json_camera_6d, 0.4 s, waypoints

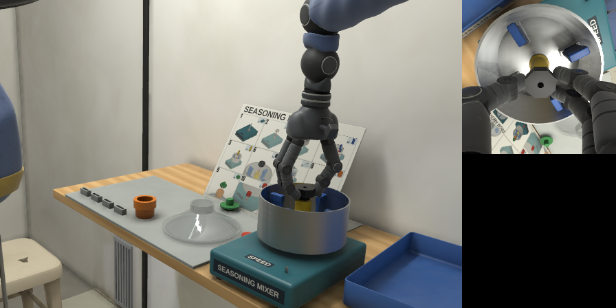R 161 72 1092, -7 96 26, -96 1 -29, 34, tips 0 -28 176, 15 29 178, -15 27 178. Base. Camera 523, 5 -97 -25
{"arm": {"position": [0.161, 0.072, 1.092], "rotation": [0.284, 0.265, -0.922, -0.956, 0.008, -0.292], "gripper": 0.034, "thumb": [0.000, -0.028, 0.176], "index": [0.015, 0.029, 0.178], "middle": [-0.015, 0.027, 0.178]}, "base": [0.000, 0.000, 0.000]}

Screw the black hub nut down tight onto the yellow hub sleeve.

{"arm": {"position": [0.160, 0.072, 1.090], "rotation": [-0.465, 0.212, -0.859, -0.883, -0.178, 0.434], "gripper": 0.019, "thumb": [0.000, -0.017, 0.173], "index": [0.015, 0.019, 0.175], "middle": [-0.015, 0.019, 0.175]}, "base": [0.000, 0.000, -0.001]}
